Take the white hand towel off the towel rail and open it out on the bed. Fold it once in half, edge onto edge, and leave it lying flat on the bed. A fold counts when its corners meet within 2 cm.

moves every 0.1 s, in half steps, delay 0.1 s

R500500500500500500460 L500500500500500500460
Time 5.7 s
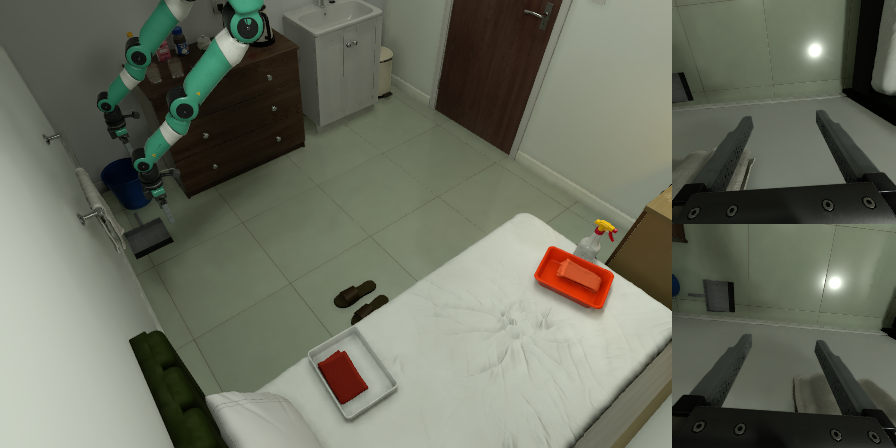C547 R280779607500600500558500419080e322674620 L340779520500600500559500419080e381674535

R489508496501492509460e519520501 L491508490493508506460e516520508
R474518488502480524460e537534499 L478518479483518517460e531534515
R458524480503470539460 L464524463473530528466
R447520476503462550470 L455520454465536536500
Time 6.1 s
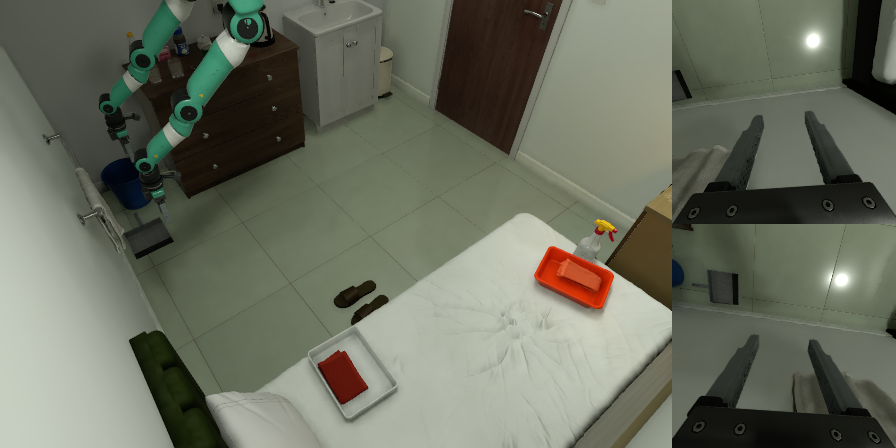C547 R277781605489599500565508425048e326679620 L337781517491599492551498414038e385679537

R439508474505458557500 L449508447460542539500
R438496471506456560500 L450494445455544541500
R440480467504454563500 L450478445451546542500
R443462464504452565500 L452462444446546542500
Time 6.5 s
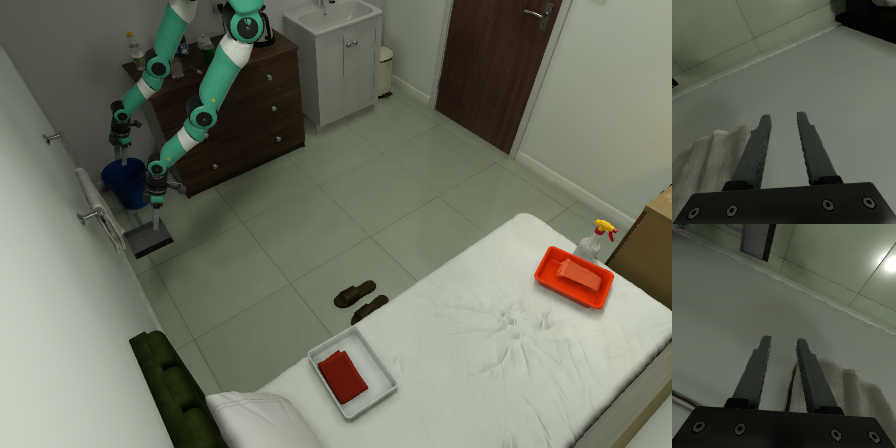C547 R266781600456590495575534444032e337687621 L329781507464590474529484406032e395687541

R452444461504450570500 L459444449442548543500
R460426458505448572500 L467426452438548541500
R472410455507448573500 L475408459434548542500
R482394455509448574500 L481394465431546538500
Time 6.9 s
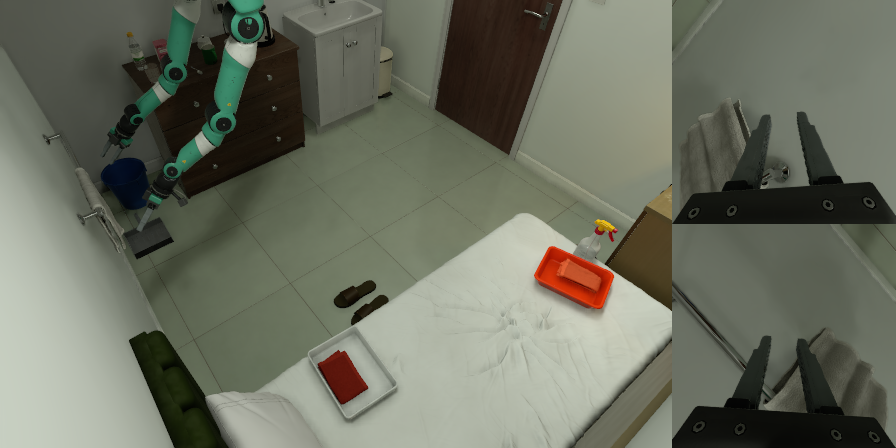C547 R259770593427565479568567469032e349694625 L322770498435565460510455411032e407694544

R496382454511448574500 L489382472427546537500
R506372453510448576500 L497372480426544534500
R517366453512448577500 L506364485422542533500
R527362455514448578500 L512360491419540530500
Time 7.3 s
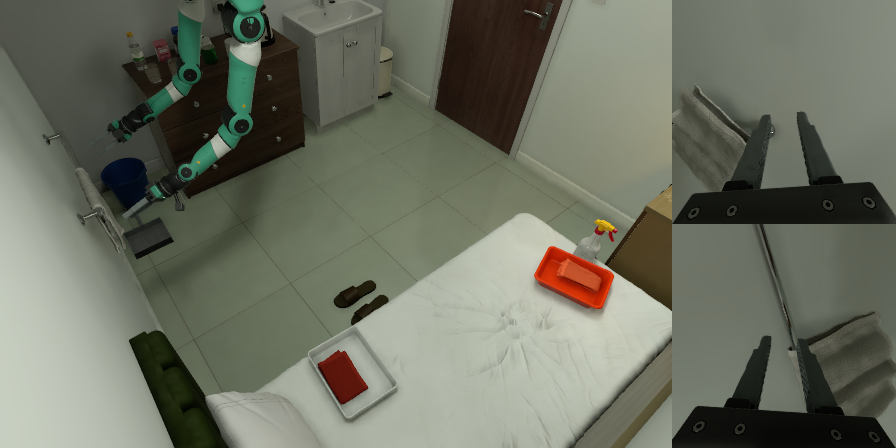C547 R259749584415530456538592491032e359697630 L321749495414531459501421438032e419697546

R534360455517450576500 L513358499415538528500
R540362455517450576500 L516360504412538525500
R544364455519452577500 L518364509411536523500
R549370458520452578500 L519370511410534520500
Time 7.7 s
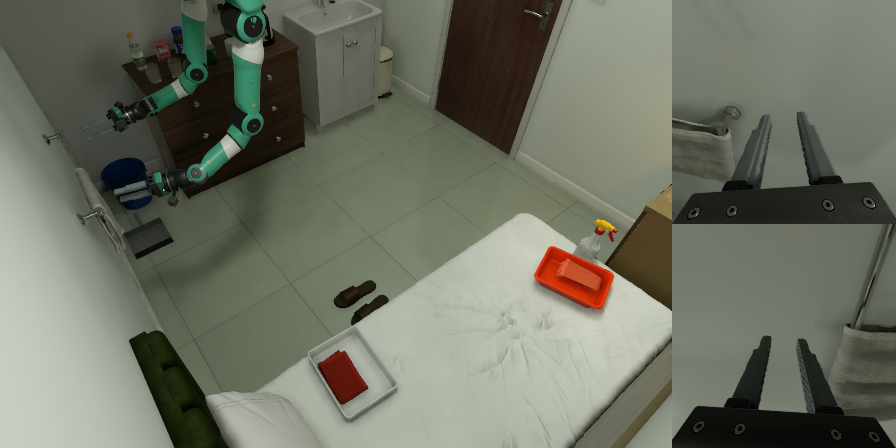C547 R266725576426499433493600506032e364698633 L323724495404499473505401485032e424698547

R551378459523452577500 L520378514410532520500
R552386464525454577500 L520384514408532517500
R551396465527454576500 L521396512407530515500
R552406470527454576500 L524408511407530510500
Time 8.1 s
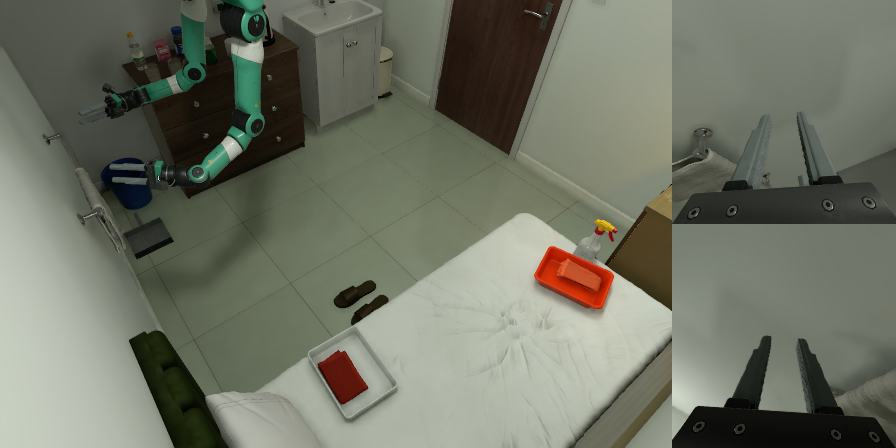C547 R275704569453481414446584511032e361698634 L327704497402481498517409538032e424698543

R548418475530454575500 L524420509407530509500
R543428482531456571500 L525428507411530506500
R539438487534458570500 L524440505414530502500
R533448491535460566500 L525448501417530499500
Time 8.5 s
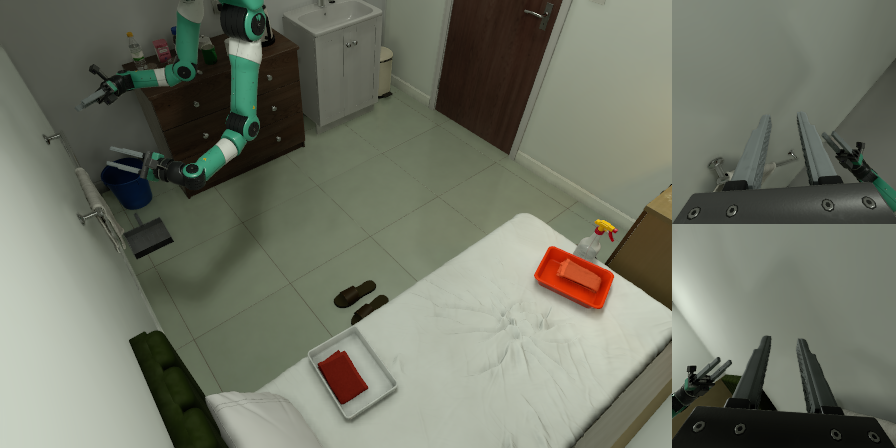C547 R283691565486485402414550505032e351695634 L332691499405485526530443576032e421695534

R528456493534462564500 L524456494420528496500
R520460497532464559500 L523460489425526496500
R513464500531466554500 L520464486429524495500
R506464502529470549500 L520466482436524494500
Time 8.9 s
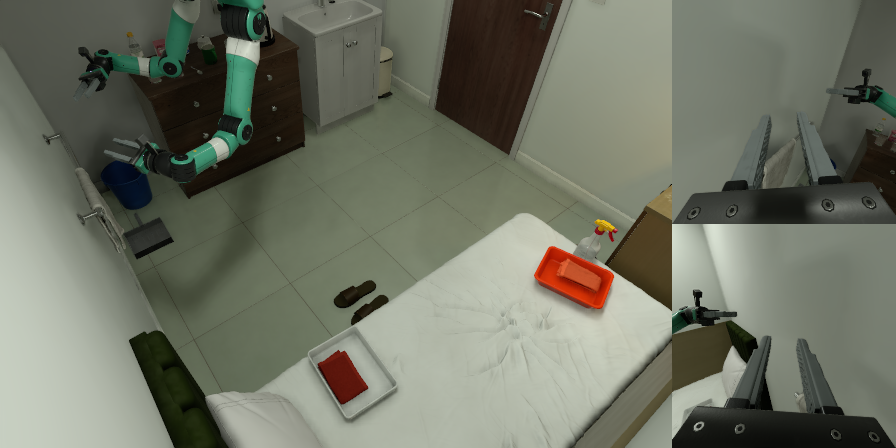C547 R287683565510505401402515491032e339690633 L336683498410505544542482589032e418690523

R504472501523478536500 L514474484451518495500
R502484501514488520500 L508484490
hold
hold
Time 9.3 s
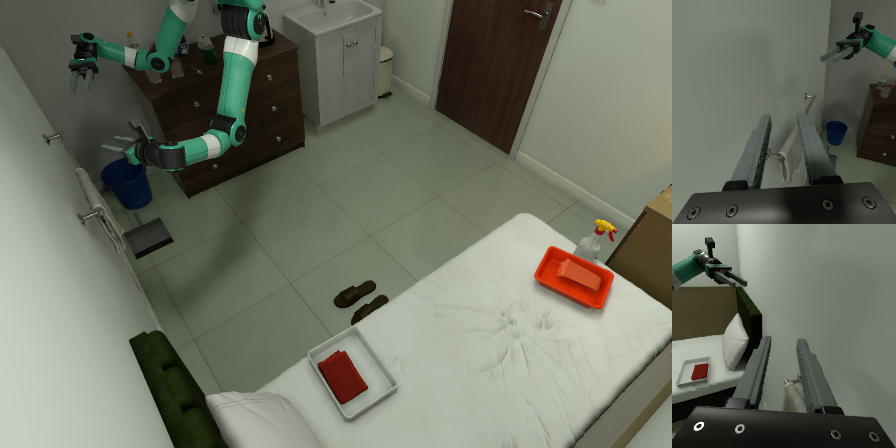C547 R288680565518518403402500482032e333686632 L338680495414517548549500587032e416686517

hold
B501499500
B504491500
B509477500
B514462500
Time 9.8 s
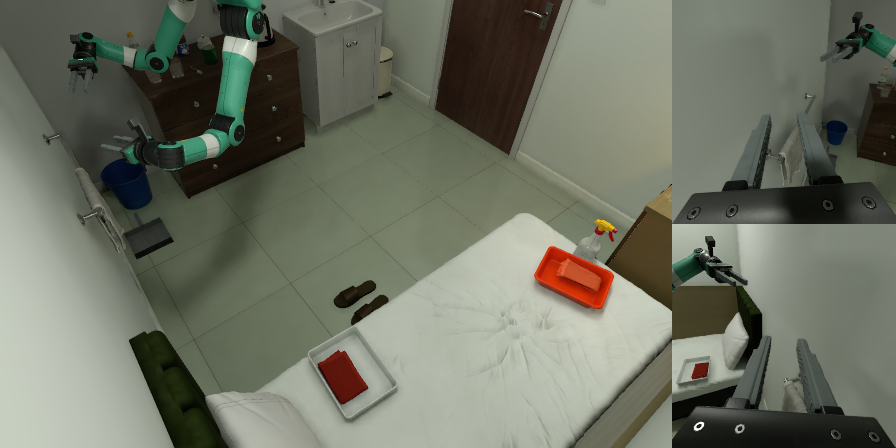C547 R285680567518518403402500482032e329686634 L334680497414517548549500587032e412686519

B519452500
B522446500
B522446500
B519451501
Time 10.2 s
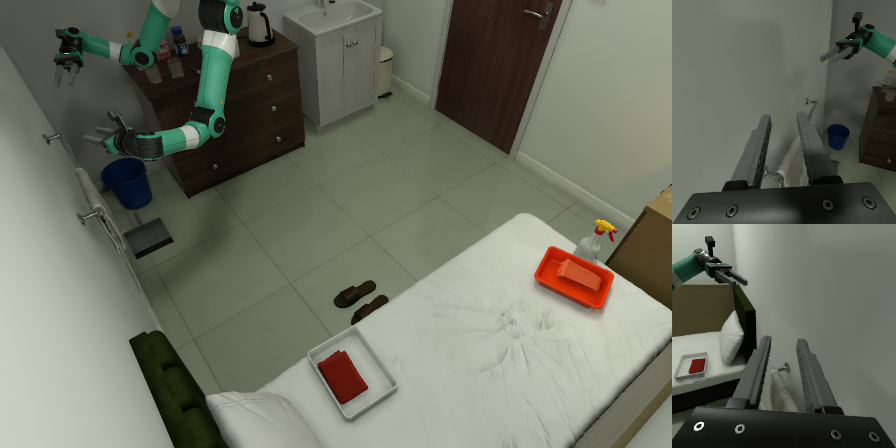C547 R268680578518518403402500482032e315686643 L317680508414517548549500587032e398686528

B515461501
B510475500
hold
hold
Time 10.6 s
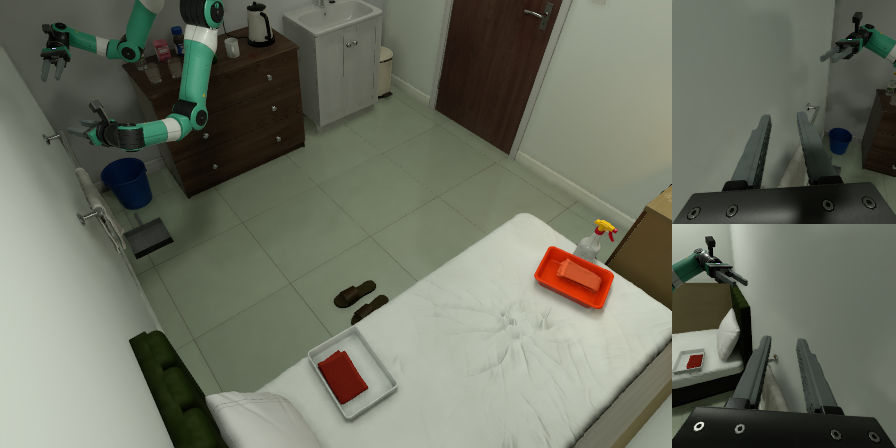C547 R254680587518518403402500482032e299686654 L304680517414517548549500587032e382686538

hold
hold
hold
hold
R500502500 L500502500
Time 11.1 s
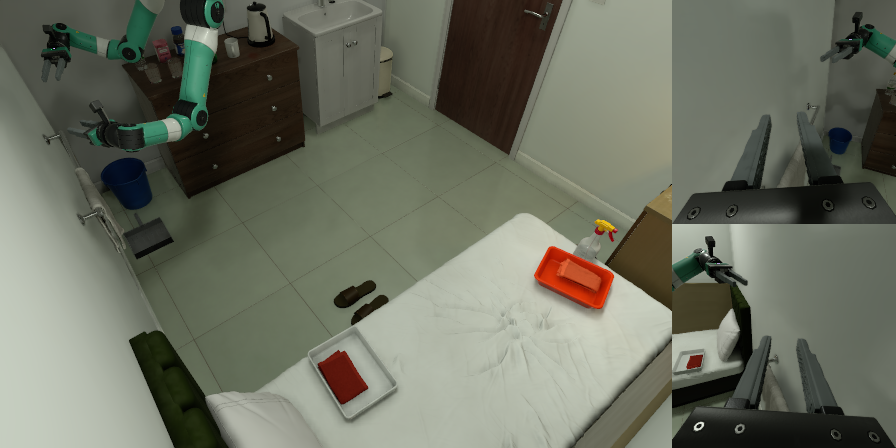C547 R255680586518518403402500482032e300686653 L305680517414517548549500587032e383686538

R500508500e500508500 L500508500e500508500
R500516500e500516500 L500516500e500516500
R500526500e500528500 L500526500e500528500
R500534500e500536500 L500534500e500536500
R500542500e500544500 L500542500e500544500
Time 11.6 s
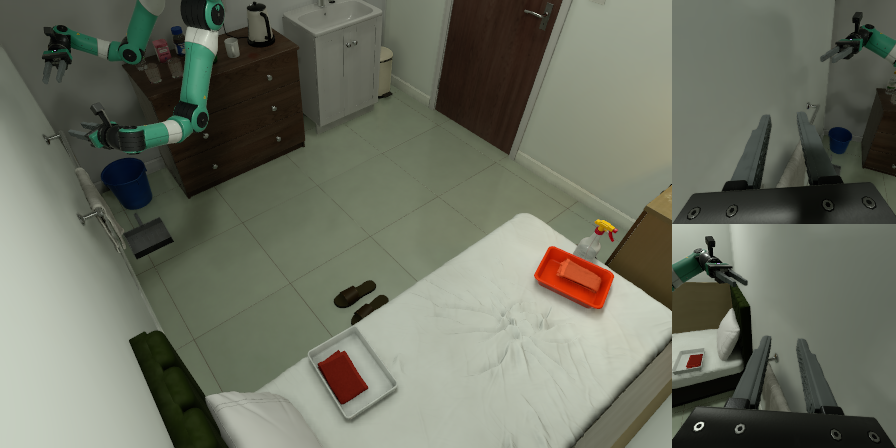C547 R255683586518518403402500482032e300690653 L305683517414517548549500587032e383690538

R500550500e500548500 L500550500e500548500
R500558500e502552501 L500558500e501552503
R500562500e502552501 L500562500e501552503
R500560500e502552501 L500560500e501552503
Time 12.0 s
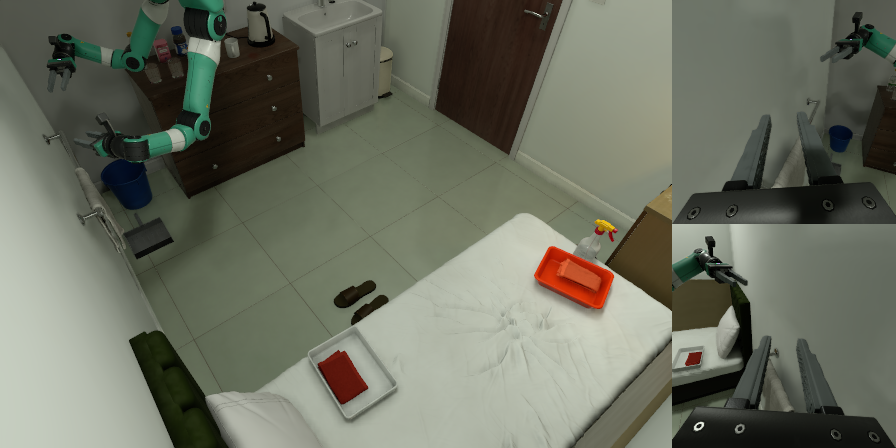C547 R255692586518518403402500482032e300699653 L305692517414517548549500587032e383699538

R500554500e500550500 L500554500e500550500
R500550500e500550500 L500550500e500550500
R500546500e500550500 L500546500e500550500
R500548500e500550500 L500548500e500550500
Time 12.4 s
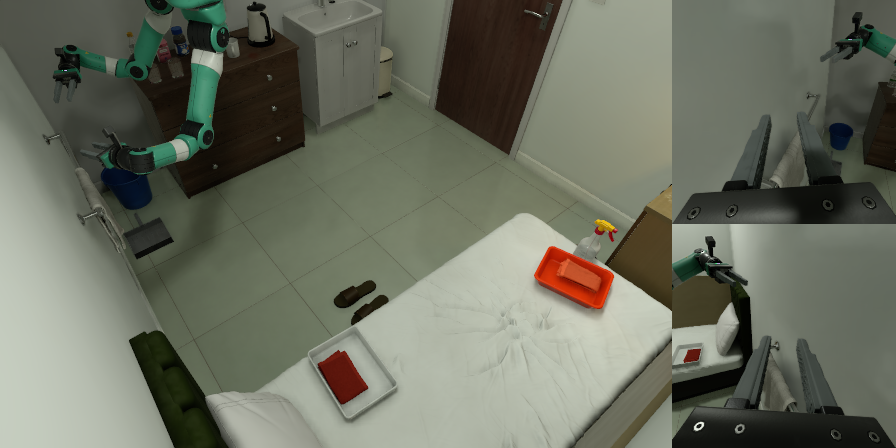C547 R255702586518518403402500482032e300708653 L305702517414517548549500587032e383708538

R500550500e500550500 L500550500e500550500
R500550500e500550500 L500550500e500550500
R500548500e500550500 L500548500e500550500
R500550500e500550500 L500550500e500550500
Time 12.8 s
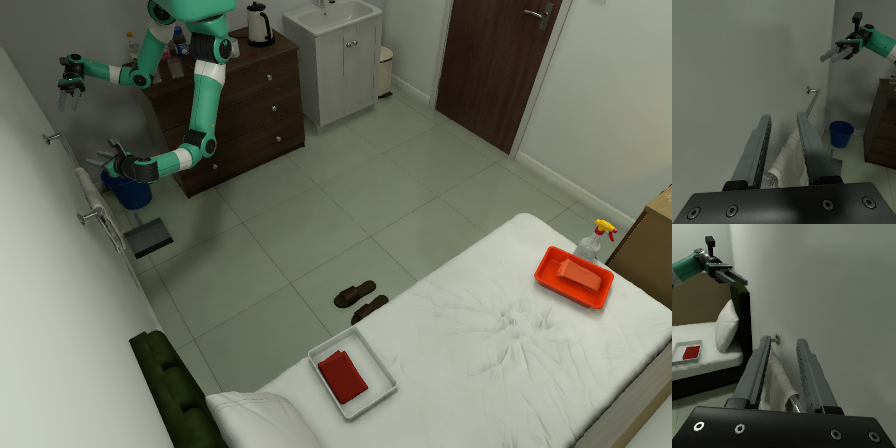C547 R255711586518518403402500482032e300717653 L305711517414517548549500587032e383717538

R500550500e500550500 L500550500e500550500
R500550500e500550500 L500550500e500550500
R500548500e500550500 L500548500e500550500
R500550500e500550500 L500550500e500550500
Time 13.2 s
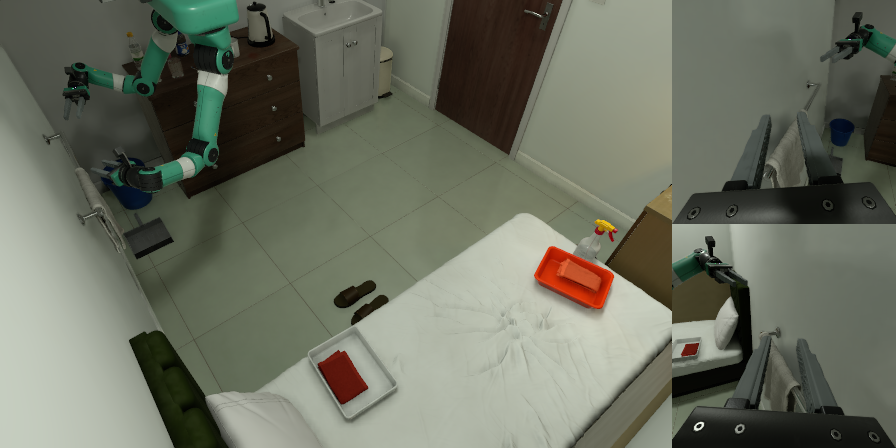C547 R255720586518518403402500482032e300726653 L305720517414517548549500587032e383726538

R500550500e500550500 L500550500e500550500
R500550500e500550500 L500550500e500550500
R500550500e500550500 L500552500e500550500
R500548500e500550500 L500550500e500550500
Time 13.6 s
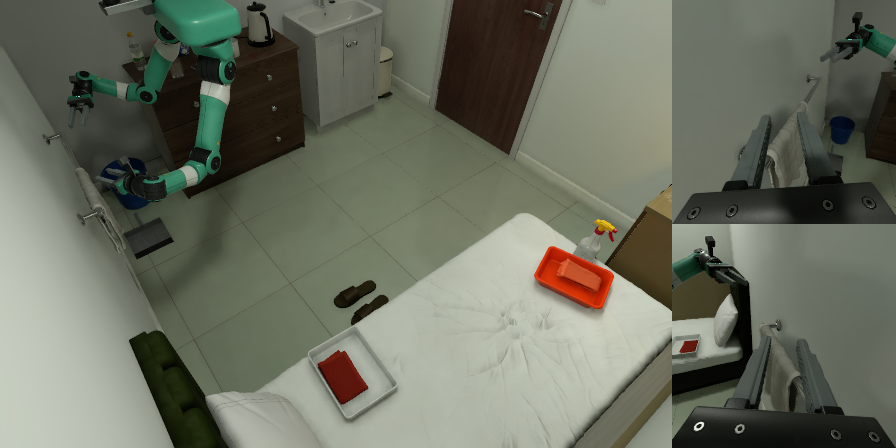C547 R255729586518518403402500482032e300735653 L305729517414517548549500587032e383735538

R500550500e500550500 L500550500e500550500
R500548500e500550500 L500548500e500550500
R500550500e500550500 L500548500e500550500
R500550500e500550500 L500548500e500550500
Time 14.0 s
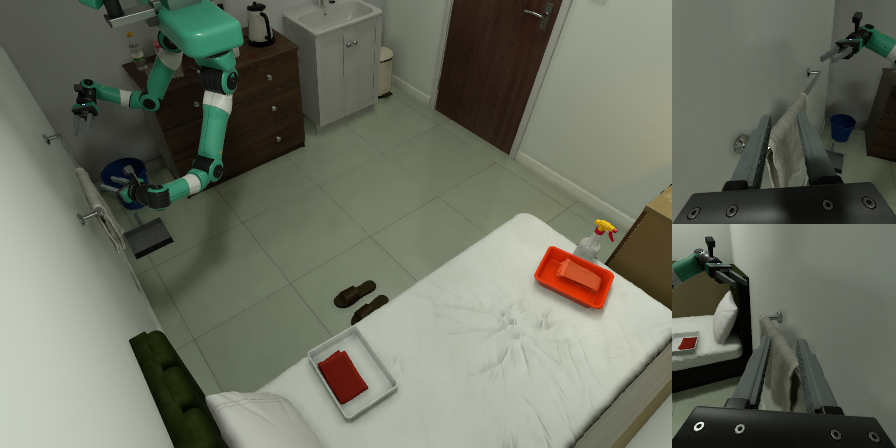C547 R255738586518518403402500482032e300744653 L305738517414517548549500587032e383744538

R500550500e500550500 L500548500e500550500
R500550500e500550500 L500550500e500550500
R500550500e500550500 L500552500e500550500
R500548500e500550500 L500550500e500550500
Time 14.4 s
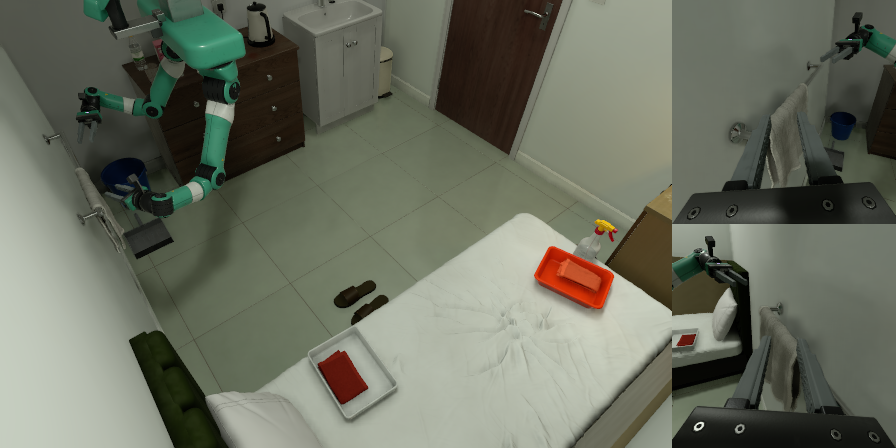C547 R255745586518518403402500482032e300750653 L305745517414517548549500587032e383750538

R500550500e500550500 L500552500e500550500
R500550500e500550500 L500550500e500550500
R500550500e500550500 L500550500e500550500
R500544500e498550499 L500544500e499550497
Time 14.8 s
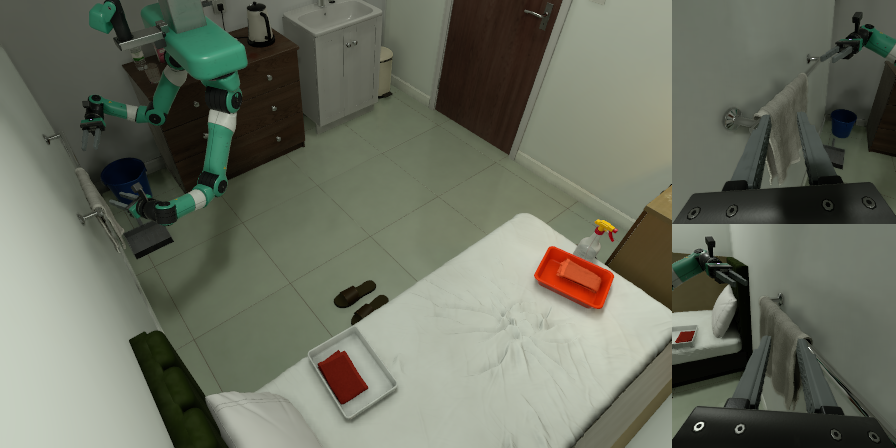C547 R255755586518518403402500482032e300761653 L305755517414517548549500587032e383761538

R500536500e496548500 L500536500e499548497
R500526500e496536499 L500526500e499536497
R500518500e498522499 L500516500e499522497
L500508500
